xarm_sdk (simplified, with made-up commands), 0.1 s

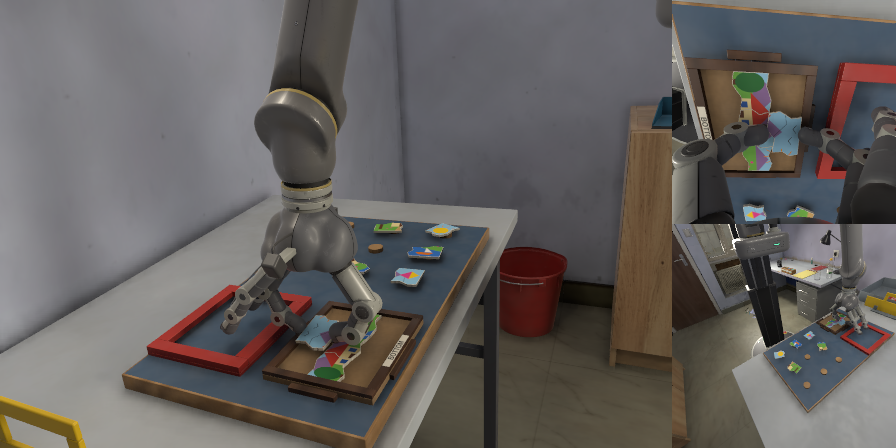R 477 327 805, 3 2 -100, 97 24 4, 35, tips 0 -31 158, 30 115 164, 0 28 160, -30 119 162. Base. Camera 37 768 1182, 62 -70 -35, -77 -63 -9
arm.set_servo_cartesian([476.9, 326.8, 804.6, 177.8, -0.7, 103.8])
arm.set_gripper_position(196)
arm.move_thumb(0.0, -30.8, 157.9)
arm.move_index(30.3, 115.4, 164.1)
arm.move_middle(0.0, 27.7, 159.8)
arm.move_ring(-30.3, 119.4, 161.7)
base.move(0.0, 0.0, 0.0)

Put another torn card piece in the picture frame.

arm.set_servo_cartesian([477.5, 326.2, 802.3, 177.5, -6.7, 104.7])
arm.set_gripper_position(182)
arm.move_thumb(0.0, -30.1, 157.9)
arm.move_middle(0.0, 26.1, 159.4)
arm.move_ring(-30.3, 119.6, 161.4)
base.move(-0.1, 0.0, 0.0)
